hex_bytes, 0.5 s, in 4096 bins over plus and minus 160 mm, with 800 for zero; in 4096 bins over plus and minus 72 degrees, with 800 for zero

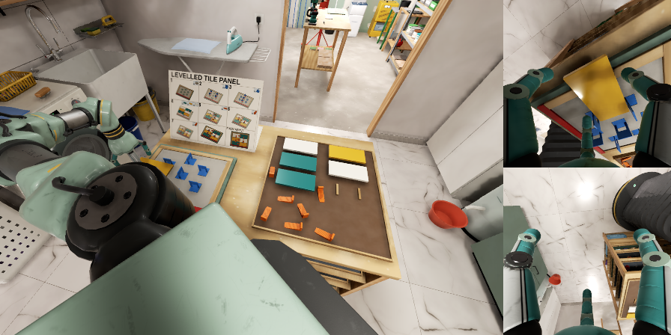R 555 375 -230, 0 100 0, -65 0 76, 142, tips 0 -82 147, 71 41 147, -71 41 147. L -447 587 513, 8 100 -2, 24 0 97, 111, tips 0 64 147, 55 -31 147, -55 -32 146. Base. Head 50 50. Camera 643, 0 76 64, 100 0 0

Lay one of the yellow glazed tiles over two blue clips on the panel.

7F78097FF80080080000080080080080080080080080080077699687880080080041E8007E78028077F97F97FD8057F9800800800800800
